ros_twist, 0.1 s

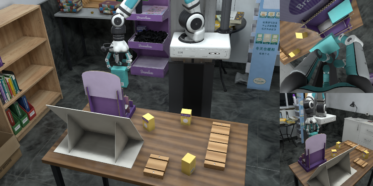R 303 -365 288, 21 -1 -98, -98 2 -21, 31, tips 0 17 125, 45 -13 148, 16 22 108, -16 21 108, -45 -12 148. Base. Camera 1665 83 1035, -81 -21 -54, -21 98 -6

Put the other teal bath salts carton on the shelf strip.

twist: {linear: {x: 0.058, y: -0.022, z: -0.072}, angular: {x: 0.00, y: -0.03, z: -0.09}}
gripper: {position: 0.031}
thumb: {thumb_x: 0.000, thumb_y: 0.000, thumb_z: 0.000}
index: {index_x: 0.000, index_y: 0.000, index_z: 0.000}
middle: {middle_x: 0.000, middle_y: 0.000, middle_z: 0.000}
ring: {ring_x: 0.000, ring_y: 0.000, ring_z: 0.000}
little: {little_x: 0.000, little_y: 0.000, little_z: 0.000}
cmd_vel: {linear: {x: 0.000, y: 0.000}, angular: {z: 0.00}}
